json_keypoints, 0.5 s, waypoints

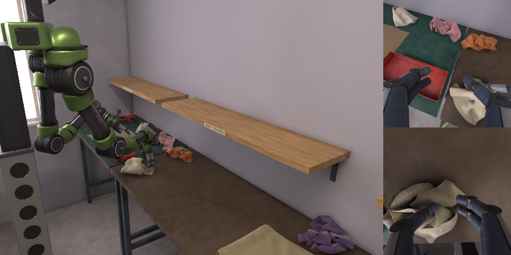R 520 143 832, 1 2 -100, 2 -100 -2, 36, tips 0 -28 146, 12 25 147, -12 25 147. L 469 345 982, 64 18 -75, 27 -96 0, 60, tips 0 39 145, 12 -39 147, -12 -38 147. Base. Camera -139 -1311 1607, 52 79 -33, 83 -55 0
{"right": {"points": [518.3, 140.4, 952.1, 518.9, 170.8, 832.6, 520.3, 114.7, 831.5], "thumb": [0.0, -27.9, 145.7], "index": [11.5, 25.3, 146.8], "middle": [-11.5, 25.3, 146.8]}, "left": {"points": [391.9, 323.4, 1071.1, 479.7, 306.2, 981.6, 458.1, 383.6, 981.7], "thumb": [0.0, 39.2, 145.4], "index": [11.5, -38.7, 146.9], "middle": [-11.5, -38.0, 146.7]}, "base": [0.0, 0.0, 0.000]}

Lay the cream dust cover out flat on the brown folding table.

{"right": {"points": [519.2, 142.3, 944.7, 517.5, 177.4, 825.7, 521.5, 114.0, 823.9], "thumb": [0.0, -30.9, 145.6], "index": [11.5, 29.8, 146.2], "middle": [-11.5, 29.6, 147.0]}, "left": {"points": [391.8, 323.4, 1071.1, 479.6, 306.3, 981.6, 458.1, 383.6, 981.7], "thumb": [0.0, 39.8, 145.4], "index": [11.5, -38.8, 146.9], "middle": [-11.5, -37.5, 146.7]}, "base": [0.0, -0.2, 0.000]}
